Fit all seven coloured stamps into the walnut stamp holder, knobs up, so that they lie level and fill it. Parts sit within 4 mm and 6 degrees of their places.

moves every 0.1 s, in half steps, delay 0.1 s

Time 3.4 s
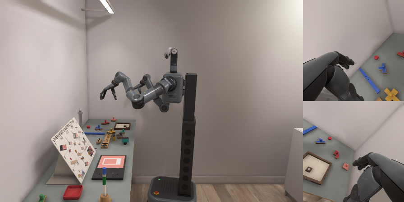C512 R464605817500600501401500517096t517487622i529606624m506607625r482607621e535628794 L409596728500600500599500485096t517513622i529394623m506393625r482393621e476585653

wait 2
Rr501490501
Rr504458495
Rr505437468
Rr503450449
Rr501479455
hold
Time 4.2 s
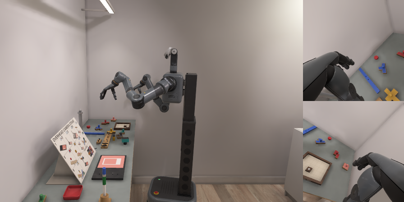C512 R464605817500600501401500517096t517487622i529606624m506607625r487543590e535628794 L409596728500600500599500485096t517513622i529394623m506393625r482393621e476585653

Rr500500493
Rr500500498
Rr500500499
R496506500500506500500e506502510
R487516501499514498500e514504524
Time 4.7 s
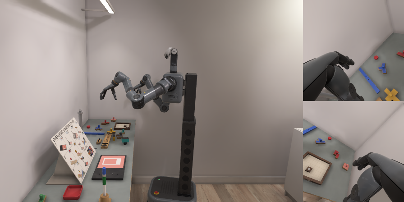C512 R464606817500600501402500517096t517487622i529606624m506607625r487540567e535628794 L409596728500600500599500485096t517513622i529394623m506393625r482393621e476585653

R481526501499520498500e521506541
R477538501499528498500e530506553
R474552500499534498500e539504564
R476566499499536498500e544498571
R484578502498536501500e550494575
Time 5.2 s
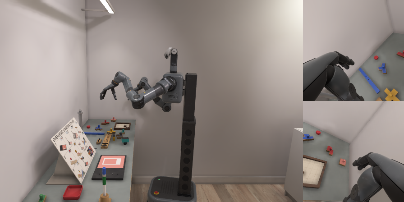C512 R458616817502600500409502541096t517487622i529606623m506607625r487540567e541629806 L409596728500600500599500485096t517513622i529394623m506393625r482393621e476585653

R491584506499536503500e551490572
R499588509499534503500e547484567
R505584511501530502500e543482558
R511572511501524502500e535482548
R513554510499516503500e528484536
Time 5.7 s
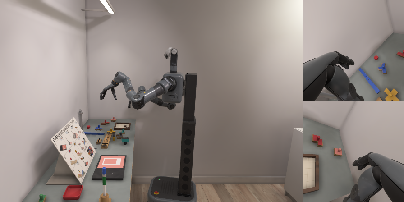C512 R457638819501600500425501566096t517487622i529606623m506607625r487540567e554626824 L409596728500600500599500485096t517513622i529394623m506393625r482393621e476585653

R509534507499510503500e518490523
R503514503e506496509
R500504500500502500500e501498502
R500500500e500498500
hold
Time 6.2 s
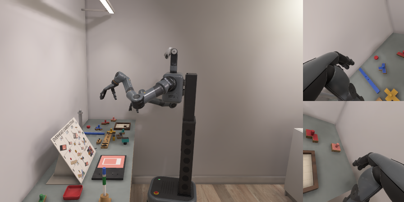C512 R458645821500600500430500571096t517487622i529606623m506607625r487540567e558624830 L409596728500600500599500485096t517513622i529394623m506393625r482393621e476585653

Rt500502501i500499501m500498500
R487500501500502500500t500507502i499493501m500493500
R469504504500504500500t500511502i499489501m500488500
R445510507500510500500t500510501i499486500m500488500
R424514509500514500500t500512500i499488500m500488500
R407516510502518499500t500510500i499488500m500488500
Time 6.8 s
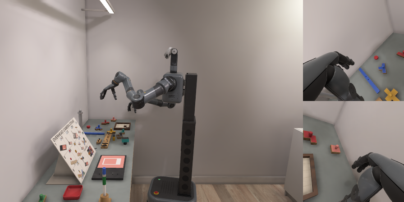C512 R452646822500600500433500574080t517498624i528593625m506595625r487540567e551624828 L409596728500600500599500485096t517513622i529394623m506393625r482393621e476585653

R397518512502522499500t500510500i499487500m500488500
R393518518500522500500t500511500i499488500m500488500e397482481
R392520526501518502500t500510500i500495500m500489500e402472488
R399522532501514502500t500509500i500496500m500495500e411468489
R407522531501510502500t500499500e419464487
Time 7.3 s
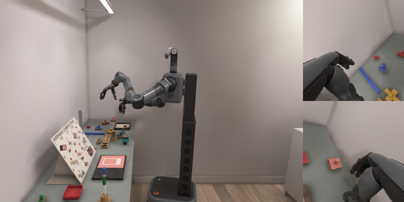C512 R424651826501600500447500585045t517514624i526576625m506576625r487540567e524621823 L409596728500600500599500485096t517513622i529394623m506393625r482393621e476585653

R420520526t500509498i499492499m500494498r500500498
R437518521t500503500i500499500m500498500r500500499
R458514515t500507499i500498500m500497500
R475510508499498503500t500499501i500503501m500502501r500500501
R489506505t500499500i500502500
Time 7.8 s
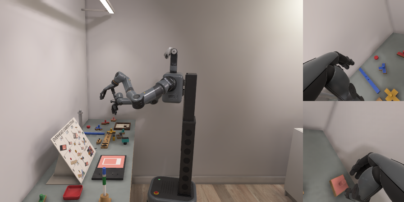C512 R405656833501600500451500587033t517522623i526571624m506572624r487540566e507613820 L409596728500600500599500485096t517513622i529394623m506393625r482393621e476585653

hold
hold
hold
R500512500t500502500i500499500m500498500
R497524499t500507500i499493500m500493500
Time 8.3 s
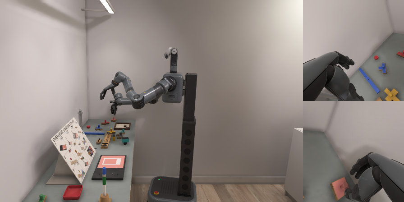C512 R403657834500600500451500587036t517521623i526573624m506573625r487540567e506612820 L409596728500600500599500485096t517513622i529394623m506393625r482393621e476585653

R497536499t500512500i499489500m500488500
R497540499t500511500i499488500m500488500
R500536500t500502500i500497500m500499500
R500526500t501508498i500496499m500496498r500500499
R502516499t500501500i500497500m500497500r500501500
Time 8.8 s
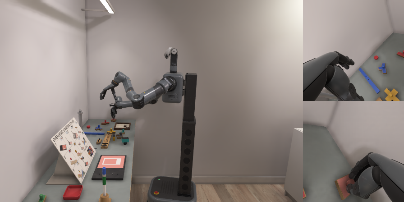C512 R403666833500600500451500587014t517532623i525562625m506562625r487540567e506612818 L409596728500600500599500485096t517513622i529394623m506393625r482393621e476585653

Rt500503500i500496500m500496500r500500501
Rt500506498i500497499m500498499r500500499
Rt502519493i499492497m500493496r500500497
Rt503525489i499489495m500490494
Rt503521491i499490496m500491495r500500497
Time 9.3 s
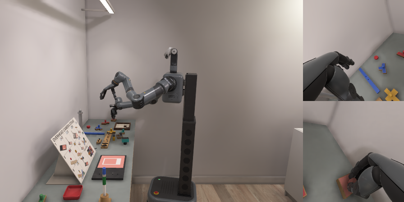C512 R403668833500600500451500587006t517536622i525559624m506559624r487541565e506612818 L409596728500600500599500485096t517513622i529394623m506393625r482393621e476585653

Rt502521492i499489496m500489496r500500497
Ri499488496r500500497
Rm500489495r500500497
Rt502519492i499489496m500490495r500500497
Rt502518493i499490496m500491495
